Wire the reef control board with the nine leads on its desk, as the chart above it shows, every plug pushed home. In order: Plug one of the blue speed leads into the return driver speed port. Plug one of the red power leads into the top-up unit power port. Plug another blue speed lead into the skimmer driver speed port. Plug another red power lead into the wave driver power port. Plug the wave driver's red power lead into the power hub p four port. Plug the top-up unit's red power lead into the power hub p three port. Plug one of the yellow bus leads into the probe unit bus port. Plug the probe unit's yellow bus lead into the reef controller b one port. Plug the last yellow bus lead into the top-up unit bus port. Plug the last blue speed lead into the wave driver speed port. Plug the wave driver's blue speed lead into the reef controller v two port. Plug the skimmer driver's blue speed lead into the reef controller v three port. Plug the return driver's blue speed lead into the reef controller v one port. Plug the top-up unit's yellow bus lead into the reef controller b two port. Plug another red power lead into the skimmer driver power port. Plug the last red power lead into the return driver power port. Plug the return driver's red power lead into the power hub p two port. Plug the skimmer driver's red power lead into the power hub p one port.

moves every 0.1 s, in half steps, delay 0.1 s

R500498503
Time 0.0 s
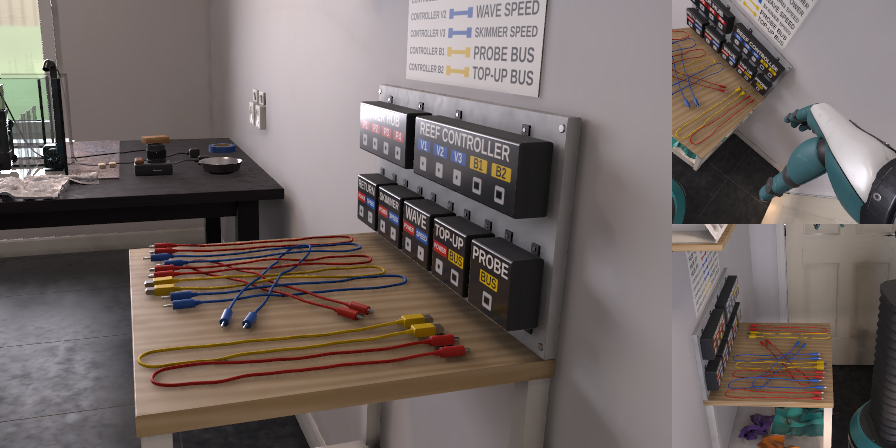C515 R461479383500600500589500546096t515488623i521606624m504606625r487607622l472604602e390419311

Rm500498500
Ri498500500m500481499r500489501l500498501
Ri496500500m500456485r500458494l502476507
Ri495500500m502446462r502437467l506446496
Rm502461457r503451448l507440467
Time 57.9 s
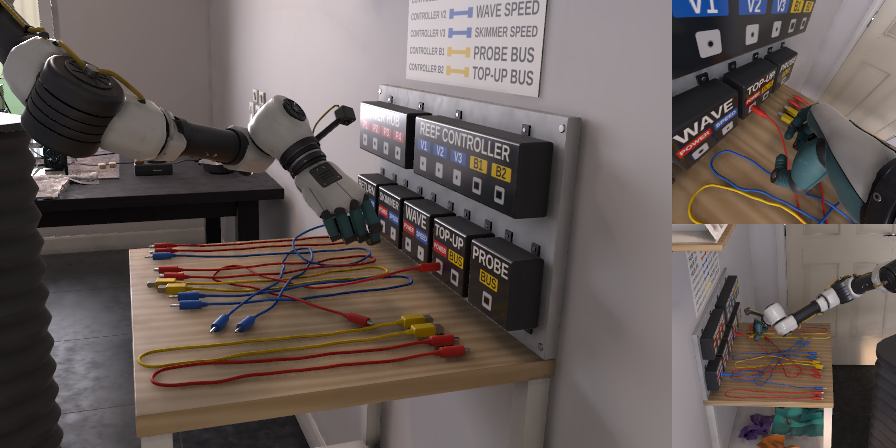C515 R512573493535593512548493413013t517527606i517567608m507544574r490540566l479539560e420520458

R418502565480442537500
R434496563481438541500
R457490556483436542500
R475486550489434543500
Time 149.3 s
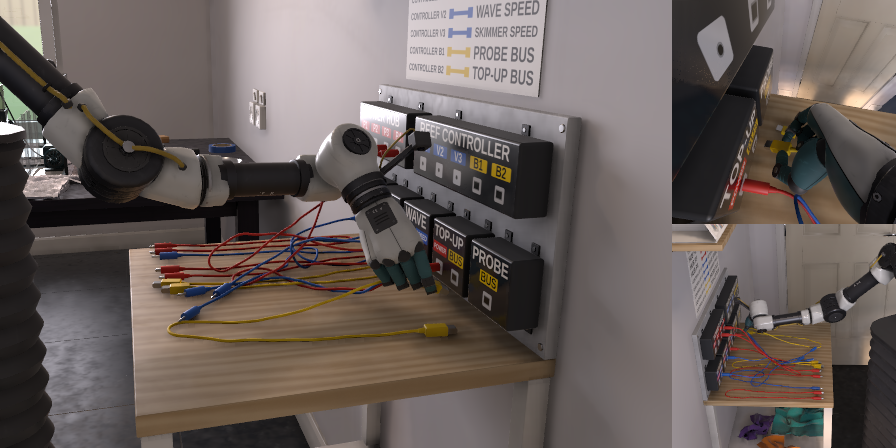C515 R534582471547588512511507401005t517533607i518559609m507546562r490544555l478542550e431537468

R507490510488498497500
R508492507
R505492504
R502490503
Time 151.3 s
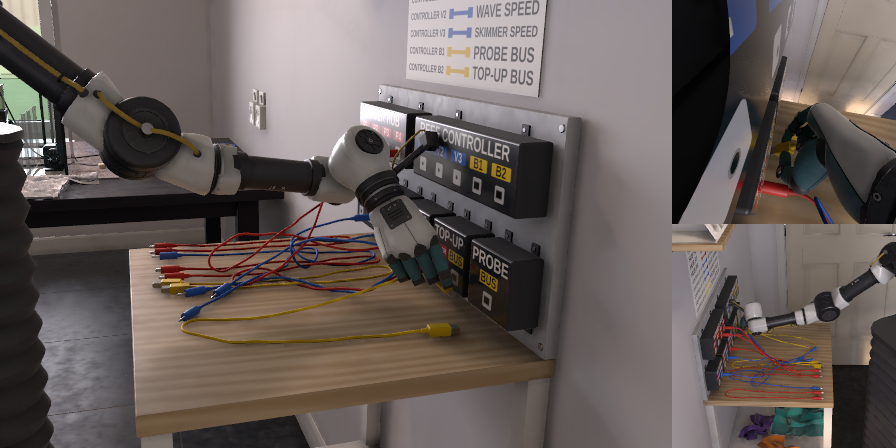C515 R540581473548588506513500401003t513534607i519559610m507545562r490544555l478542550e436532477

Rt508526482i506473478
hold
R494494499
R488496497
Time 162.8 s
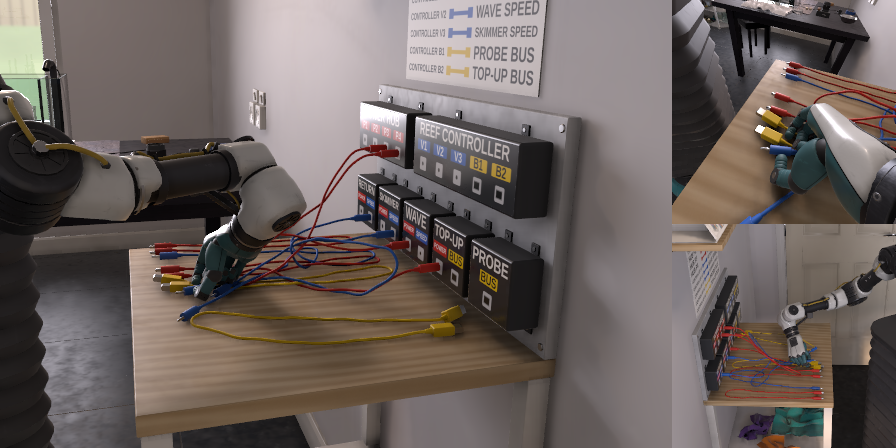C515 R448594494455588487473500596014t517527606i517567607m507544574r490540566l479539559e418536430

Ri499500501
hold
Rt500501500l500501501
Rt501505500i501495500l500500501
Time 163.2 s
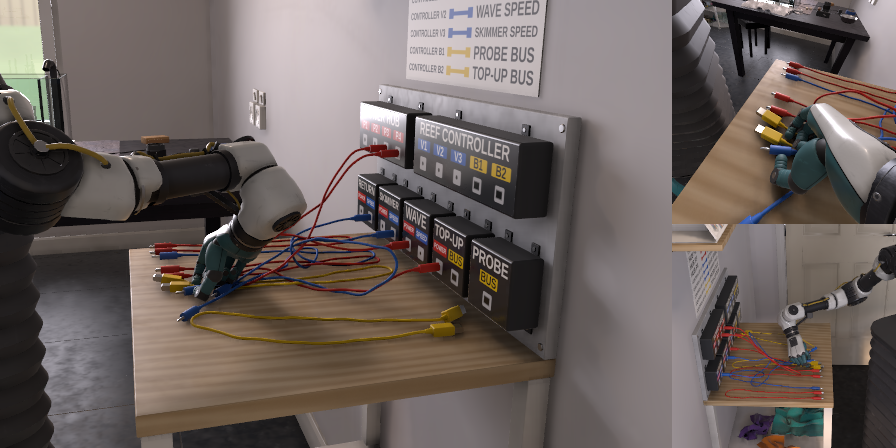C515 R448594494455588487473500596014t517527606i517568608m507544574r490540566l479539559e418536430

hold
Ri501494499
Rt500499500i501495499
Rt499500499i500497498r500500499l500500499
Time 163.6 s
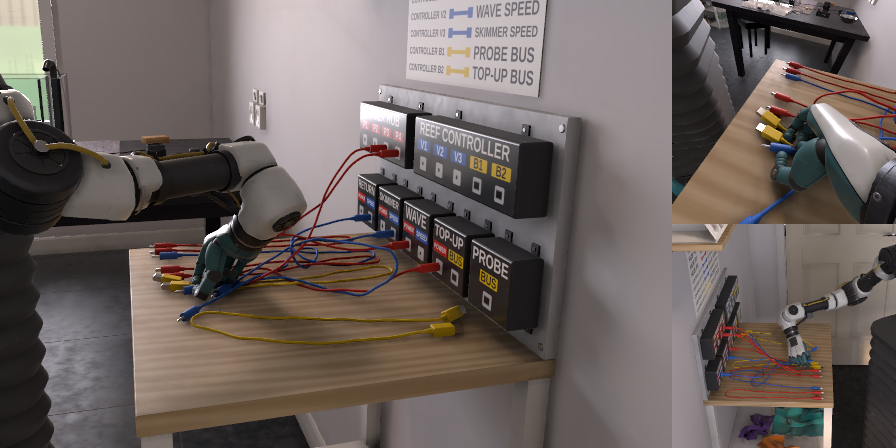C515 R448594494454588487474500596008t518531606i518564608m507544574r490540566l479539560e418536430

Rt500506497i501493496m500500497r500500497l501501498
Rt501513495i502488494l501500497
Rt502515493i503486493m500500497r500500497l501501497
Rt502515493i503486494m500500497r500500497
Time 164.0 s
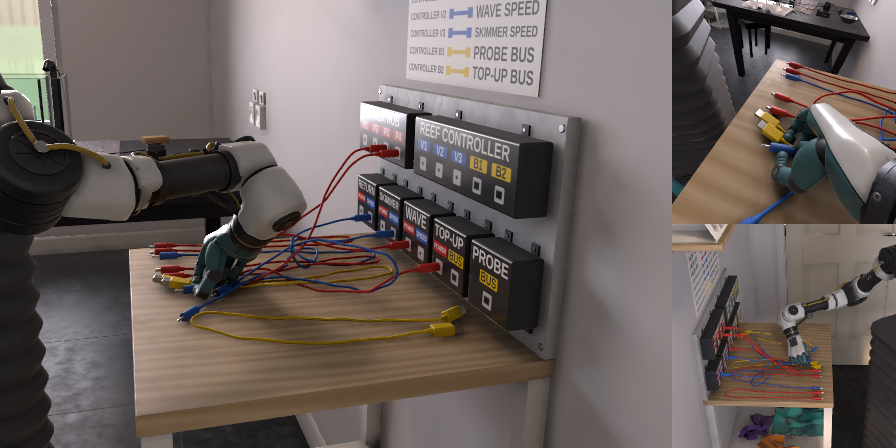C515 R448594494454588487473500596007t517531606i518561606m507544572r490540565l479539558e418536430

Ri502487494m500500497r500500497l500500498
Rt502516492i499487494m500500497r500500497l500500498
Rt502516491m500500497r500500497l500500498
Rt502516491i498487494m500500497r500501497l500501498
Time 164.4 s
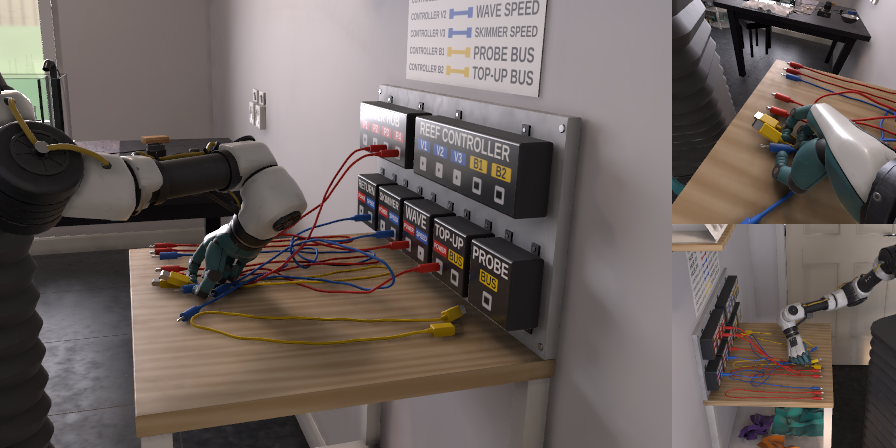C515 R448594494454588487473500596004t517532607i523559606m507544568r490540561l479540555e418536430

Rm500500497r500501497l500501498
Rt502516491m500500497l500501498
Ri497486493m500501498r500501498
Rl500501499
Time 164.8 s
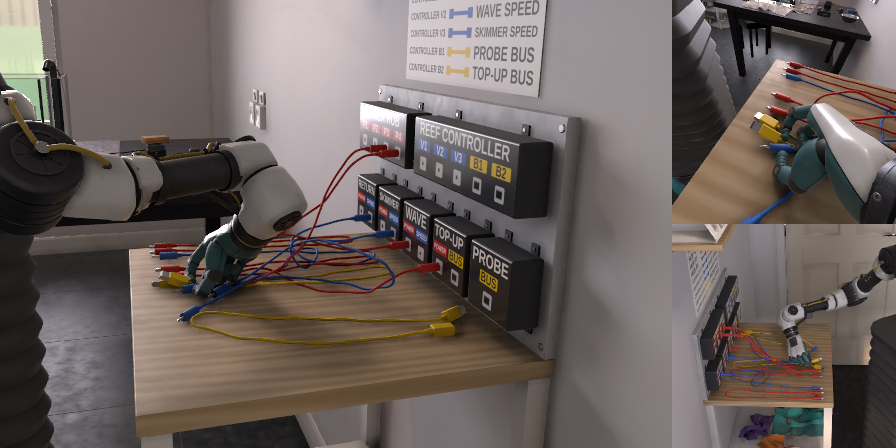C515 R448594494454588487473501596004t517532607i524559607m507544564r490541557l479541552e418536431

Rm500501499r499501499
Rt502516491r499502499
Ri503485492
Rr500501500
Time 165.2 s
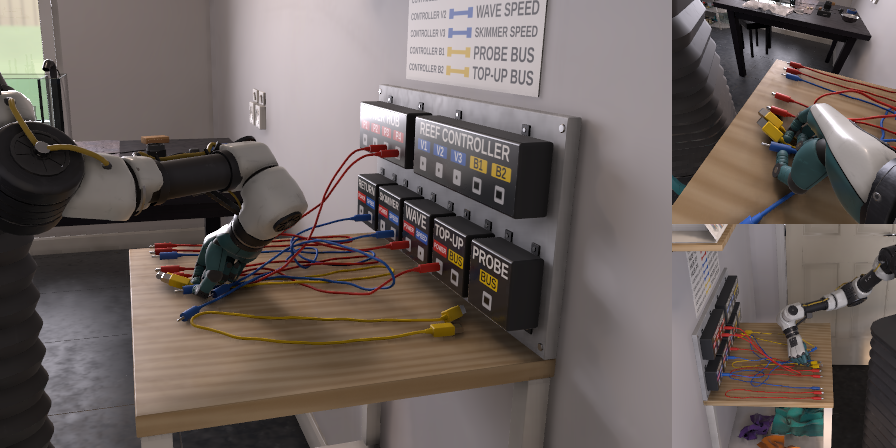C515 R448594494454588487473500596005t517533607i518559607m507545563r490542556l478542551e418537431

hold
hold
hold
hold
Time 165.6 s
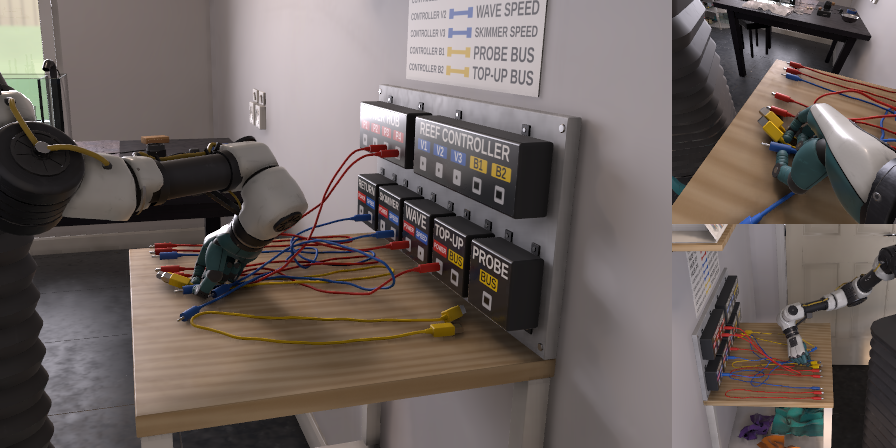C515 R448594494454588487473500596005t517533607i519559607m507545562r490543556l478542551e418537431

hold
hold
hold
hold
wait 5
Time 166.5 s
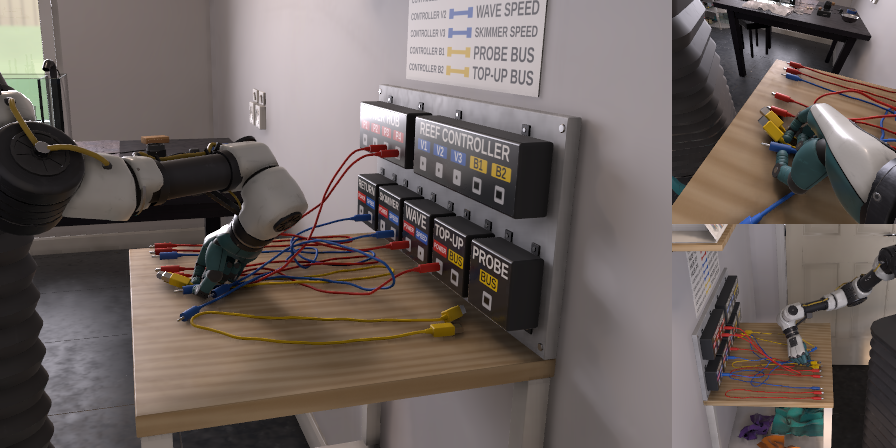C515 R448594494454588487473500596005t517533607i519559607m507545562r490543556l478542551e418536431

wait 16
R497494500
R497486500
R500472500
R502462503
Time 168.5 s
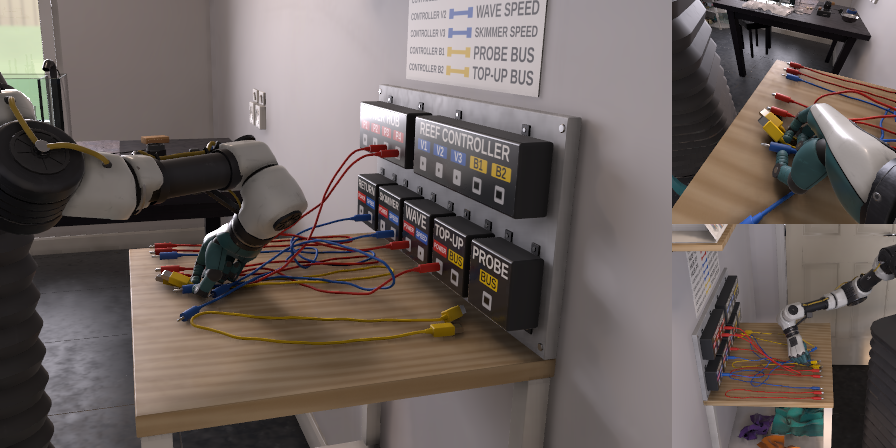C515 R448593494454588487473501596005t517533607i519559607m507545562r490543556l478542551e418536430

R508452504
R510446507
R509454506i503485492
R505476504
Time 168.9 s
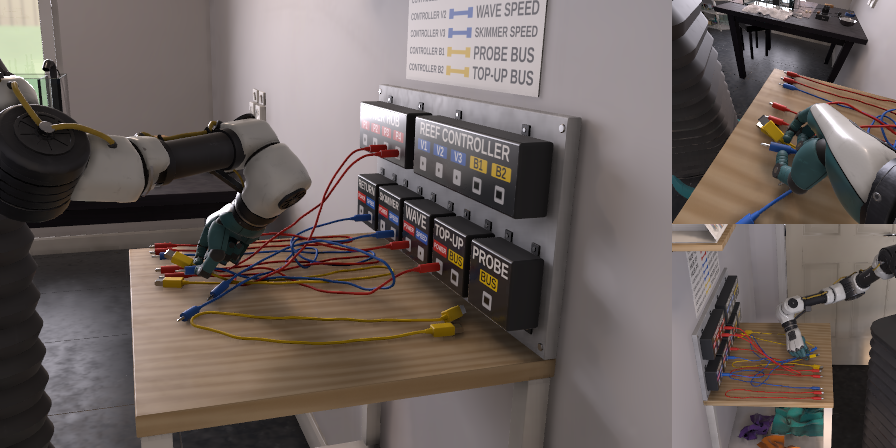C515 R450585494454588487473501596005t517533607i519559607m507545562r490543556l478542551e422531427

hold
Rt502517490
hold
R498496501
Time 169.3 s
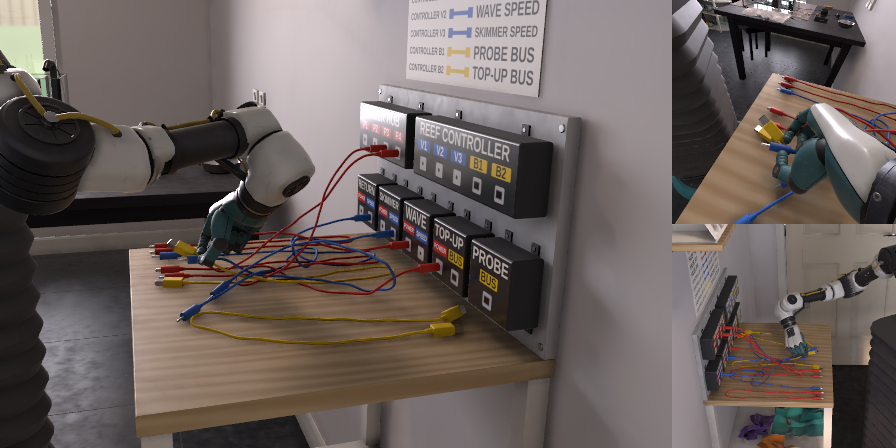C515 R450582495454588487473500596005t517533607i518559607m507545562r490543556l478542551e423529426

hold
hold
hold
R507490510498508501500
R514482519494518502500
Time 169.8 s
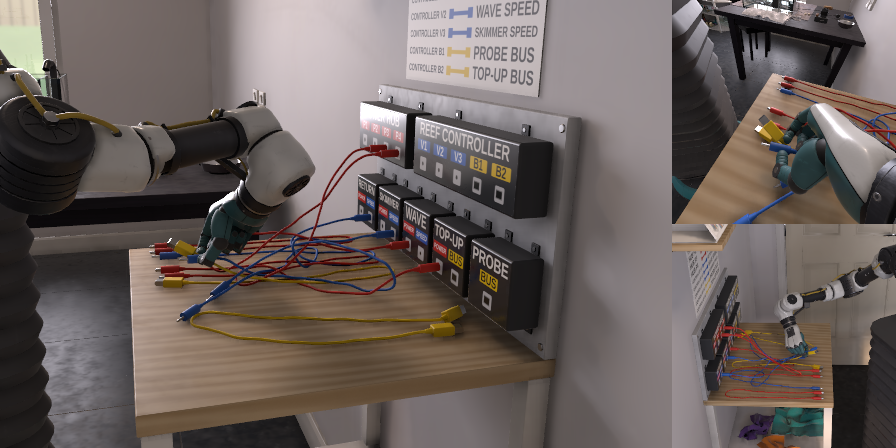C515 R450582495453587487474501596005t517533607i518559607m507545562r490543556l478542551e423529426

R524470532491530504500
R529464540489540505500
R535456548488550507500
R536454556487558509500
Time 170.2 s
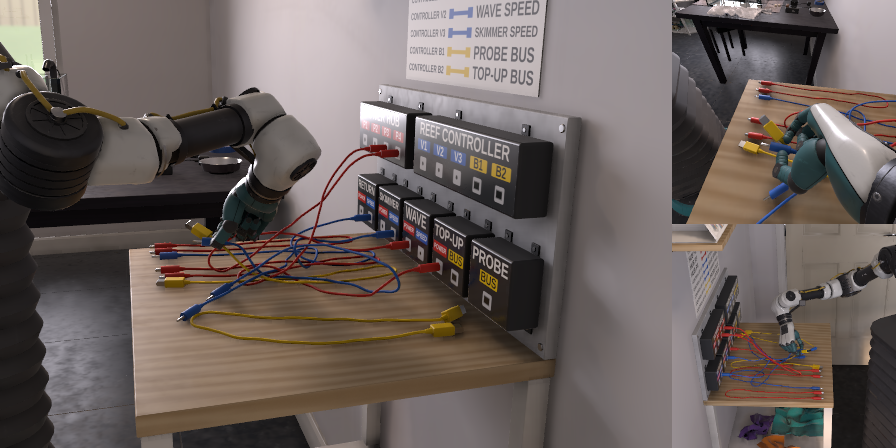C515 R456576502448585492496506600004t517533607i518559607m507545562r490543556l478542551e425528428

R536452560487566512500
R535456561488572514500i503485492
R534464557489574515500
R535472548491574514500
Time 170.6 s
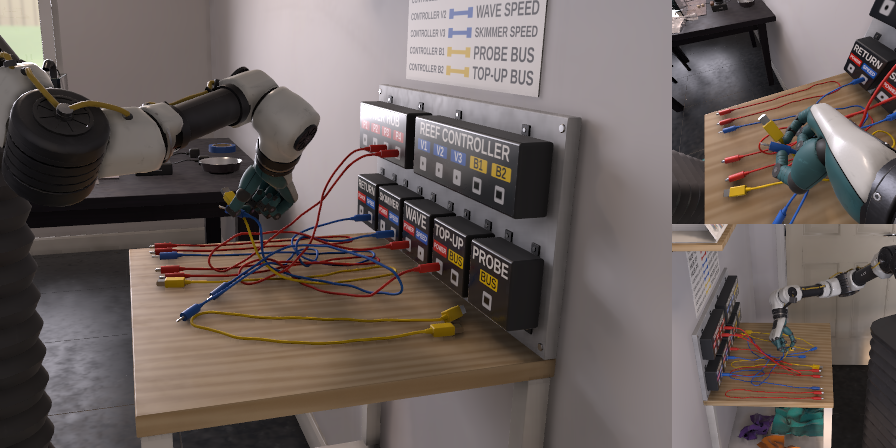C515 R463567514441580511540517590004t517533607i518558608m507545562r490543556l478542551e427528429

R540476538492576513500
R544476530493576510500
R547474520495576511500
R548472512497576510500
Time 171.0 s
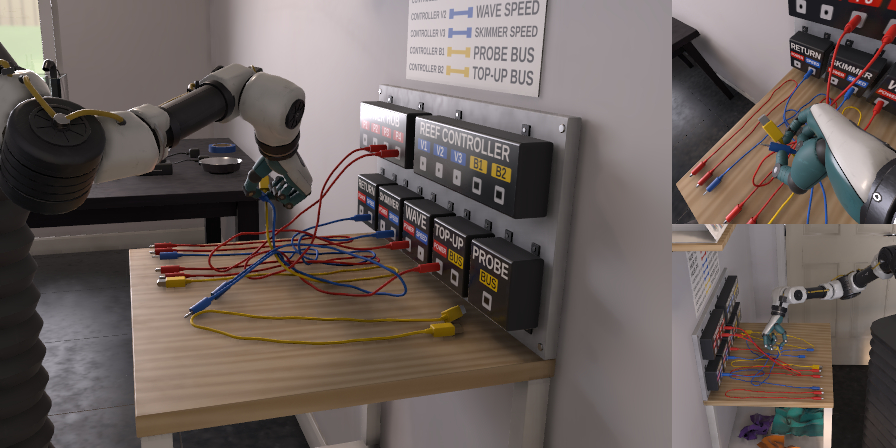C515 R472562522447576537578526557004t517533607i519558608m507545562r490543556l478542551e425530430

R544476503496576508500
R536478496495576506500
R525482487496576505500
R518488477496578505500
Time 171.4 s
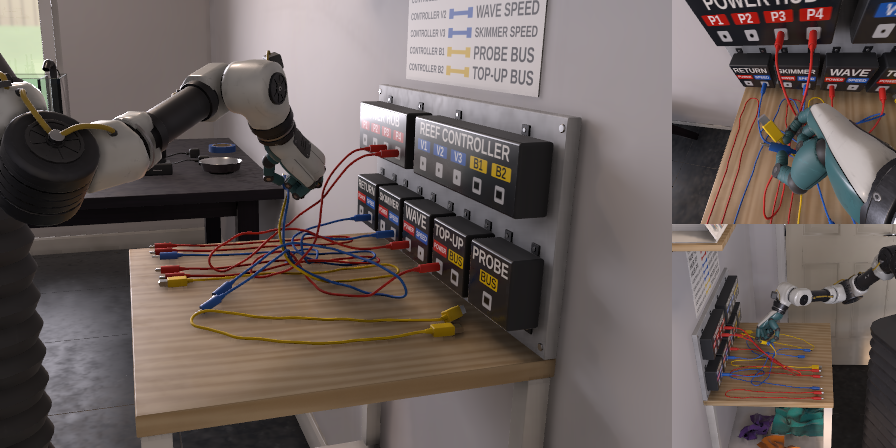C515 R482558523469575558594532510004t517533607i519558608m507545562r490543556l478542551e422534431

R512498466495578506500
R517504458494578505500
R526512451494576505500
R538522450495576506500
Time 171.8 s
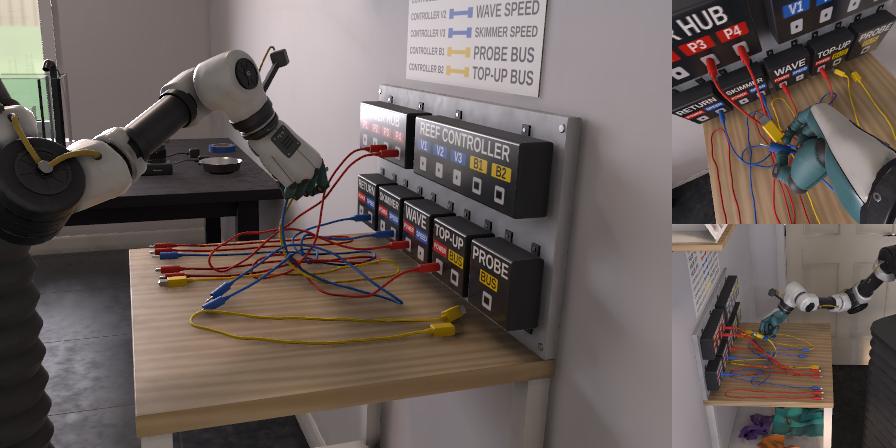C515 R487557516500576565585535459004t517533607i519558608m507545562r490543556l478542551e416541437

R552530449493574508500
R565534453493570508500
R569534459493562508500
R568534465495556506500
